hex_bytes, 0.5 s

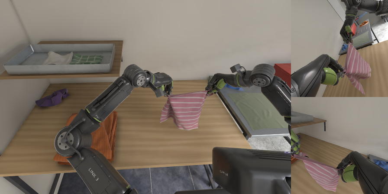R 303 452 576, -47 88 0, -13 -7 99, 0, tips 9 49 121, 18 54 126, 3 57 127, -13 48 122, -27 50 109. L 98 446 554, 21 95 24, -76 31 -57, 0, tips 19 -47 122, 22 -60 127, 4 -50 123, -13 -48 122, -28 -50 109. Base. Camera 777, 1 65 76, 100 -1 0

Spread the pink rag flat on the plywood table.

7DE95A80675B7E97ADFFF8008008008008008008008008008008008008008008006E672885A7D67514D3FFF800800800800800800800800800800800800800800800800800800
